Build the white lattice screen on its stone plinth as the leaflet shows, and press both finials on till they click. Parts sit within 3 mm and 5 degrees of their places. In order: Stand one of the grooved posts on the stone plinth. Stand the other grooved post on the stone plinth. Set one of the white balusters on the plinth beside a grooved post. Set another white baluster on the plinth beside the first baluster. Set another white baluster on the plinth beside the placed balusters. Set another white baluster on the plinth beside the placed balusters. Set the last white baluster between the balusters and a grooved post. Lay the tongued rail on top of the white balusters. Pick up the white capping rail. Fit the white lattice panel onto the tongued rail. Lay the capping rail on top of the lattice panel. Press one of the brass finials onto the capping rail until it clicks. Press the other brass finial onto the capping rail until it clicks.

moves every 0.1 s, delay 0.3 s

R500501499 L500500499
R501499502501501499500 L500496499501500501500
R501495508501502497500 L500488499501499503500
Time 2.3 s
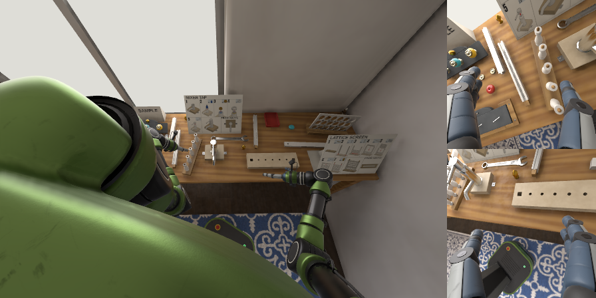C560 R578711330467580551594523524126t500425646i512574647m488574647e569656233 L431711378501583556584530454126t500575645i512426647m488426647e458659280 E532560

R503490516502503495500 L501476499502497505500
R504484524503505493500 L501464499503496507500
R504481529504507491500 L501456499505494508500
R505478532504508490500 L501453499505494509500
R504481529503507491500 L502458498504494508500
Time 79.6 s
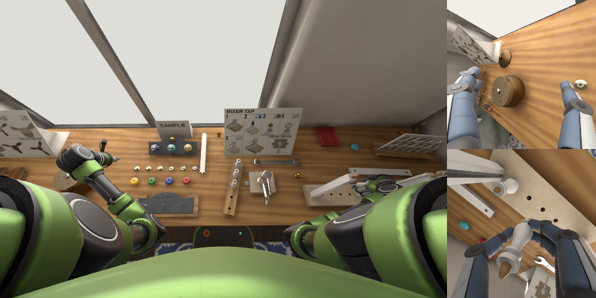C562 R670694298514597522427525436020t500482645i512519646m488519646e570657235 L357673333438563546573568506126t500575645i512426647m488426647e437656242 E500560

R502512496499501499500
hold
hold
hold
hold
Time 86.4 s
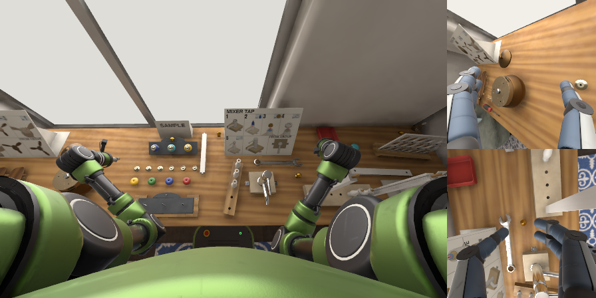C562 R611668322532595502502501400041t500470645i512529646m488528646e558657229 L357673333438563546573568506126t500575645i512426647m488426647e437656242 E500560

R418516495494471502500
R418516492496472504500
R419517489498473506500
R420517484501474509500
R421519479503476513500
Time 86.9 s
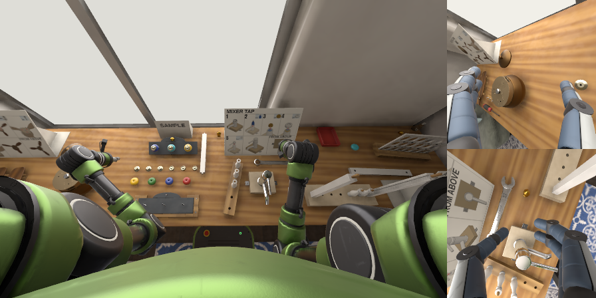C562 R577672323534594502542487410041t500470645i512529646m488528646e558657221 L357673333438563546573568506126t500575645i512426647m488426647e437656242 E500560

R423520475505480518500
R426523472506485524500
R433526470505490528500
R443531472503497529500
R457533477501501526500
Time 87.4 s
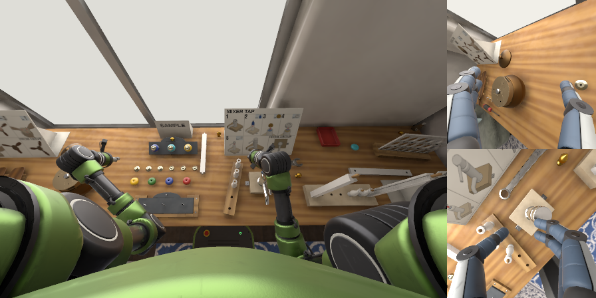C562 R543678318519597514572495431041t500470645i512529646m488528646e563655211 L357673333438563546573568506126t500575645i512426647m488426647e437656242 E500560

R473532484500503519500
R486527490500503512500
R494518494
hold
hold
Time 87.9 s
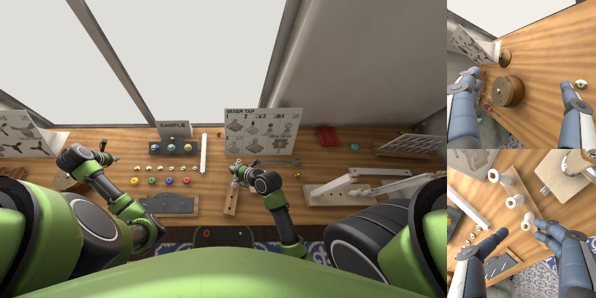C562 R520689309483597519573525436042t500470645i512529646m488528646e570651198 L357673333438563546573568506126t500575645i512426647m488426647e437656242 E500560

hold
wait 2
R498503497
hold
hold
R498503498
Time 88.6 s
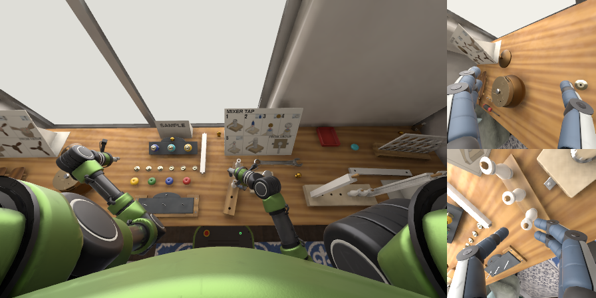C562 R519693308479596519570529435041t500470645i512529646m488528646e570650196 L357673333438563546573568506126t500575645i512426647m488426647e437656242 E500560

hold
hold
hold
R499511497
R499520497
R499530497
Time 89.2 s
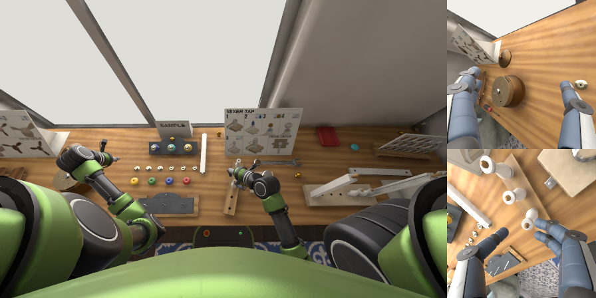C562 R518693308479596519570529435041t500470645i512529646m488528646e570650196 L357673333438563546573568506126t500575645i512426647m488426647e437656242 E500560

R499534497
R499537497
R500538497
R499535497
R499530497
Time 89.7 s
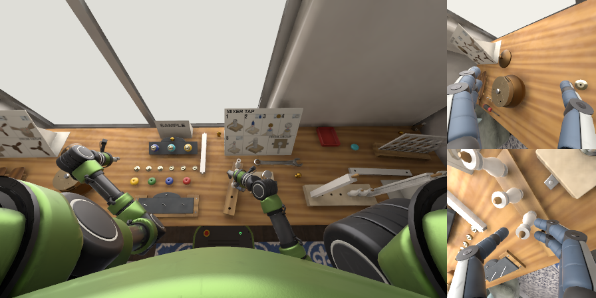C562 R518704308479596519570529435041t500470645i512529646m488528646e570650196 L357673333438563546573568506126t500575645i512426647m488426647e437656242 E500560

R499520498
hold
hold
hold
hold
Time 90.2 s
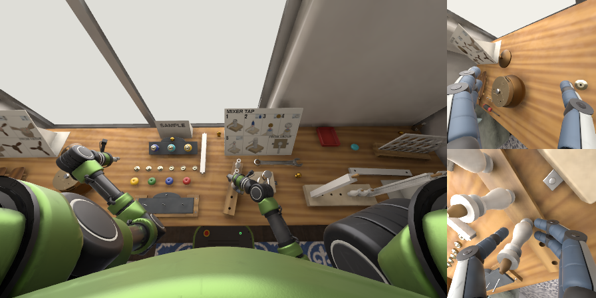C562 R518714308479596519570529435041t500470645i512529646m488528646e570651197 L357673333438563546573568506126t500575645i512426647m488426647e437656242 E500560

Rt500508500i500492500m500493500
Rt500512500i500489500m500489500
Rt500512500i500488500m500489500
Ri500493500
Rt500502499i500498500m500499500
Rt500505497i500497498m500497498
Rt500508497i500495498m500495498
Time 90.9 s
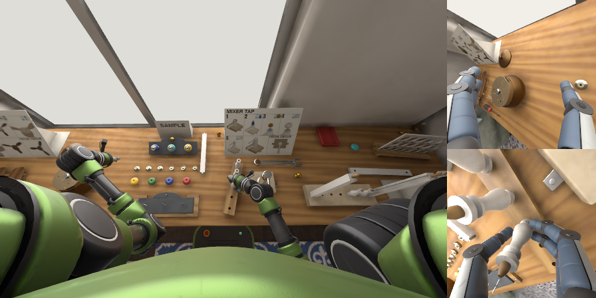C562 R518715308479596519570529435022t500480646i512519647m488520646e570651197 L357673333438563546573568506126t500575645i512426647m488426647e437656242 E500560

hold
Ri500494499m500494499
Ri500494498
hold
Rm500494498
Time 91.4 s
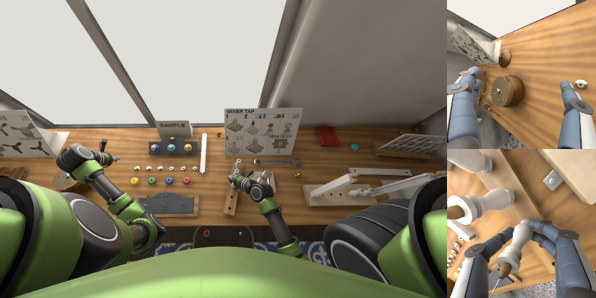C562 R518715308479596519570529435020t500482645i512519646m488519646e570651197 L357673333438563546573568506126t500575645i512426647m488426647e437656242 E500560

hold
hold
R500492498
R500481498
R504466502496499498500
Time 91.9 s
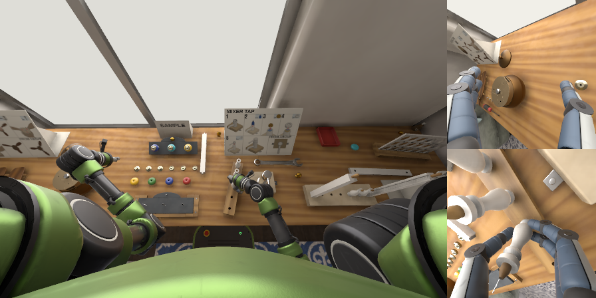C562 R518715308479596519570529435020t500481645i512518646m488519646e570651197 L357673333438563546573568506126t500575645i512426647m488426647e437656242 E500560

R509457508493498496500
R520450518489499494500
R532448526486502494500
R545451532486509496500
R556456533488515498500
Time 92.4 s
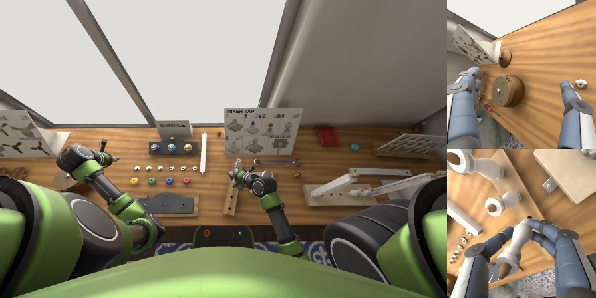C562 R521700311482597513572522434020t500481645i512518646m488519646e567652201 L357673333438563546573568506126t500575645i512426647m488426647e437656242 E500560

R565463530492521502500
R571467526496525504500
R575472521499528506500
R578476516501529506500
R580479510503529506500
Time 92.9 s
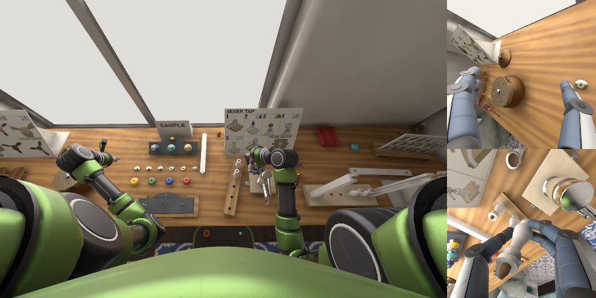C562 R541683323484599501559511420020t500481645i512518646m488519646e559656216 L357673333438563546573568506126t500575645i512426647m488426647e437656242 E500560

R582482504503528505500
R583484499504527504500
R584486495503526503500
R584488491503525502500
R584490489503524500500
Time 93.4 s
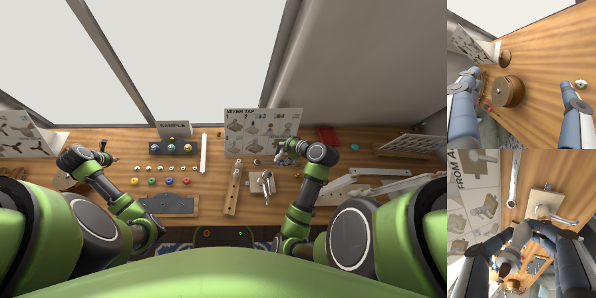C562 R573672329477597512521517404020t500481645i512518646m488519646e557657225 L357673333438563546573568506126t500575645i512426647m488426647e437656242 E500560

R584492486503523499500
R584495483502522498500
R583501479501521498500
R581507476501520498500
R577517471501520498500
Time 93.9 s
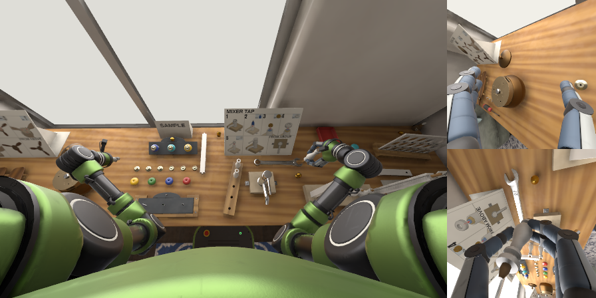C562 R610666325482595525483522404020t500481645i512518646m488519646e562657234 L357673333438563546573568506126t500575645i512426647m488426647e437656242 E500560

R573526467501520497500
R566537462500521495500
R559545459499520494500
R551553457498519492500
R544557458497518491500
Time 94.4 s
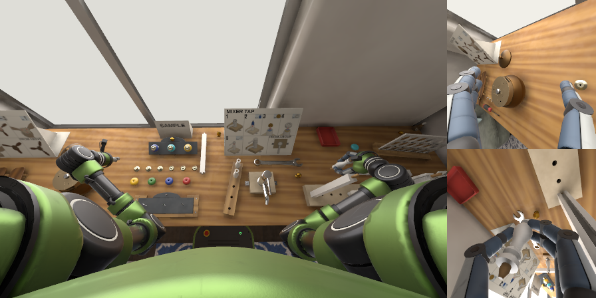C562 R639671315491595529459524412020t500481645i512518646m488519646e568657236 L357673333438563546573568506126t500575645i512426647m488426647e437656242 E500560

R536559462495515490500
R528558468495512490500
R518550477496508493500
R510540485497505495500
R505525492
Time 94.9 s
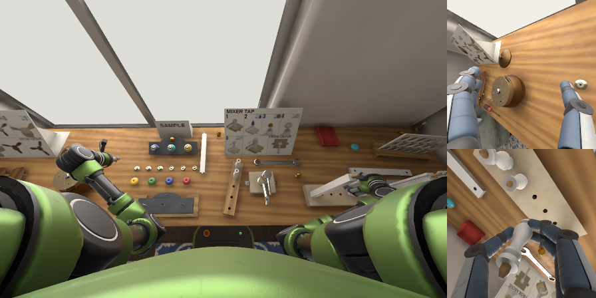C562 R660695298511596525440527425020t500481645i512518646m488519646e563657232 L357673333438563546573568506126t500575645i512426647m488426647e437656242 E500560

R502514495
hold
hold
hold
hold
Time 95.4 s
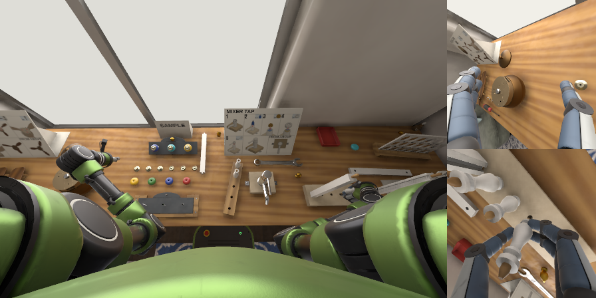C562 R662705295516596522438528426020t500481645i512518646m488519646e562657231 L357673333438563546573568506126t500575645i512426647m488426647e437656242 E500560

hold
hold
R502501497
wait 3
R501502496
R501503496501500500500
R501505495
R501507495
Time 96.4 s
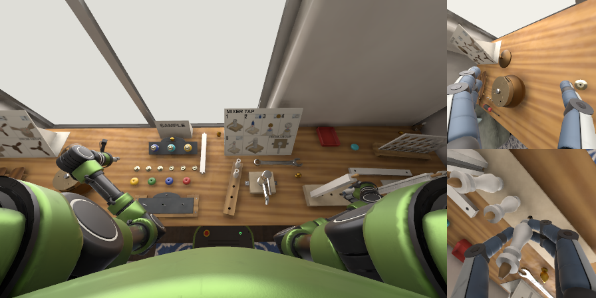C562 R663705295517596522438528426020t500481645i512518646m488519646e562657231 L357673333438563546573568506126t500575645i512426647m488426647e437656242 E500560

R501508496501500501500
R501509497
R501508497
R501507497
R501505496
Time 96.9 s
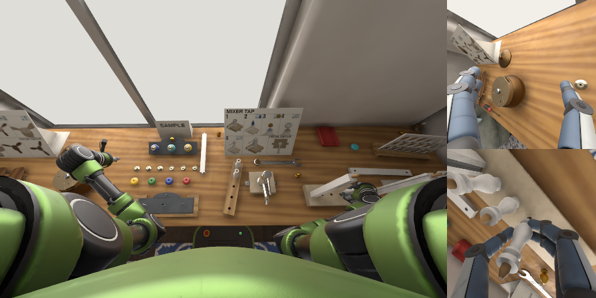C562 R663707295517596523438529427020t500481645i512518646m488519646e561657231 L357673333438563546573568506126t500575645i512426647m488426647e437656242 E500560

R501506496
R501507496
R500509497
R501509497
R501509497
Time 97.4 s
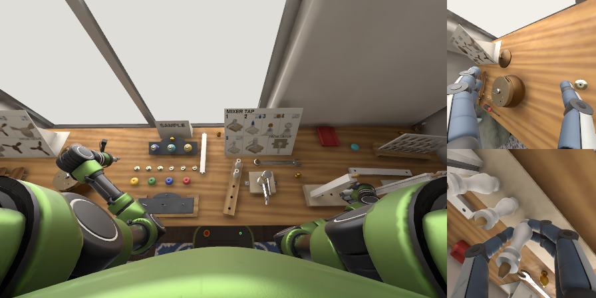C562 R663709295517596524438529427020t500481645i512518646m488519646e562657231 L357673333438563546573568506126t500575645i512426647m488426647e437656242 E500560

R501509497
R501509496
R500509496
R501509496
hold
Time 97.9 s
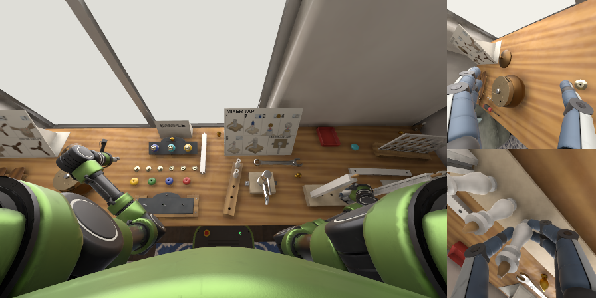C562 R663712295516596524438529427020t500481645i512518646m488519646e562657231 L357673333438563546573568506126t500575645i512426647m488426647e437656242 E500560

R501504497
hold
hold
Rt500504499i500497499m500496499
Rt500501500i500499500m500499500
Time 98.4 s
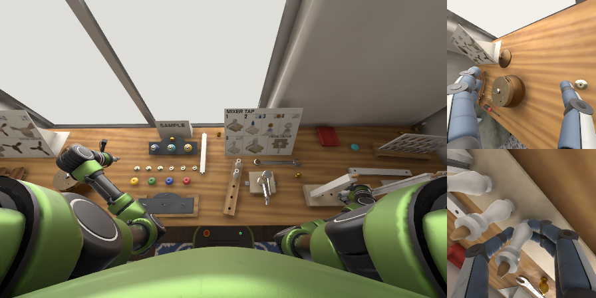C562 R663714295517596524438529427020t500481645i512518646m488519646e562657231 L357673333438563546573568506126t500575645i512426647m488426647e437656242 E500560

Rt500499500i500501500m500501500
Rt500498500i500503500m500503500
Rt500497500i500504500m500504500
Rt500493500i500507500m500507500
Rt500492500i500507500m500507500
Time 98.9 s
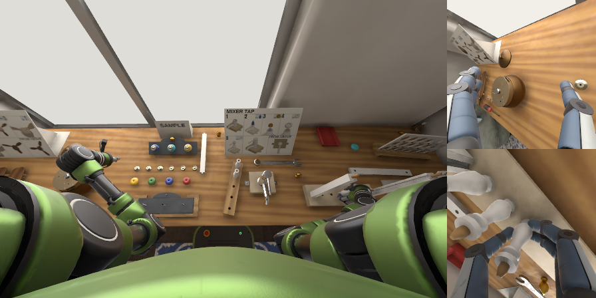C562 R663714295517596524438529427023t500480645i512519646m488520646e562657232 L357673333438563546573568506126t500575645i512426647m488426647e437656242 E500560

Ri500506500
Rt500496500m500503500
hold
hold
hold
